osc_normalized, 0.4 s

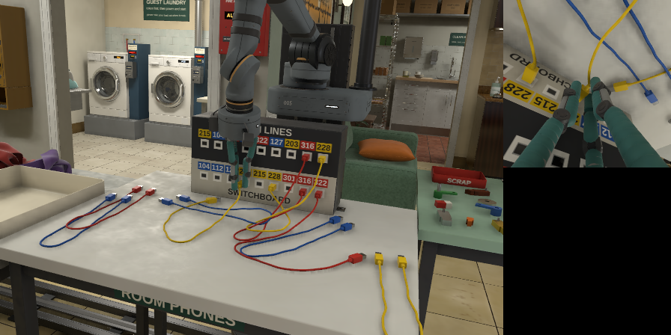R 423 -74 65, -22 -5 -97, 95 -24 -20, 18. Base. Camera 1434 292 396, -92 -30 -26, -32 94 5

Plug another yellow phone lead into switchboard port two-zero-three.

[-0.023, 0.000, -0.002, 0.005, 0.012, -0.003, 0.85, 0.000, 0.000, 0.000]
